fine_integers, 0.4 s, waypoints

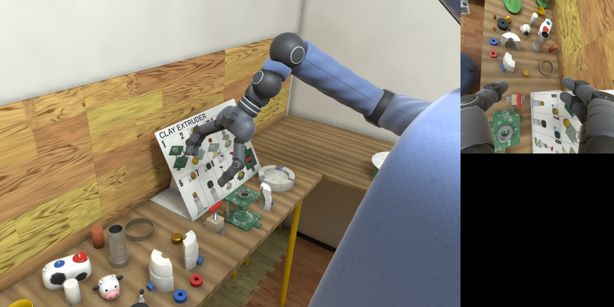R 652 39 242, 18 54 -82, 90 24 36, 102, tips 0 -67 177, 15 57 178, -15 57 178. Camera -80 465 721, 73 -50 -47, -54 -84 4
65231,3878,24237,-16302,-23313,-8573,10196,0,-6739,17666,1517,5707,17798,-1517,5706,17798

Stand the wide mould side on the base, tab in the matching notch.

63326,6532,22615,-14330,-27991,-7798,6993,0,-5262,17672,1517,3770,17803,-1517,3769,17804
